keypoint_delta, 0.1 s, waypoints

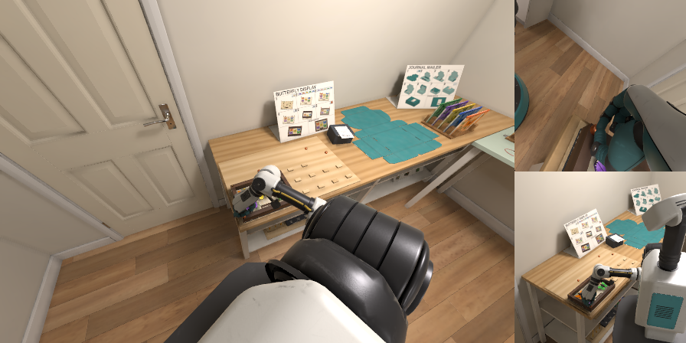R -56 685 355, -3 100 -1, -93 -3 -38, 0, tips 17 40 106, 19 50 107, 7 44 72, -10 41 64, -21 39 58. Base. Head -46 49. Camera 739, 0 75 66, 100 0 0

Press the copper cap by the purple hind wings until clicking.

R499501500502500499502500499t500504498i500497499m500500499r500500499l500500500 B500500500 E502500
